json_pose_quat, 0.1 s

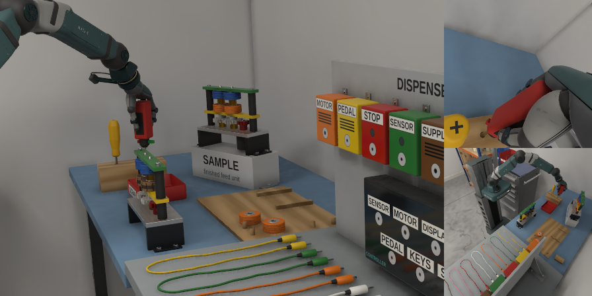R 619 444 996, 1 1 -100, 80 60 1, 36, tips 16 22 124, 21 72 125, 4 75 125. Base. Camera 59 -1483 1320, 38 90 -20, 92 -40 -6
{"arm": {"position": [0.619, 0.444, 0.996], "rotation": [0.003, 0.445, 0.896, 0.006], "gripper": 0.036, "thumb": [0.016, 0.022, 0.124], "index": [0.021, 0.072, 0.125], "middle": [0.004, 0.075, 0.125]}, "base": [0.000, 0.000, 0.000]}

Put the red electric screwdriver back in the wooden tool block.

{"arm": {"position": [0.619, 0.443, 0.983], "gripper": 0.021, "thumb": [0.019, 0.056, 0.112], "index": [0.020, 0.050, 0.119], "middle": [0.005, 0.062, 0.122]}}
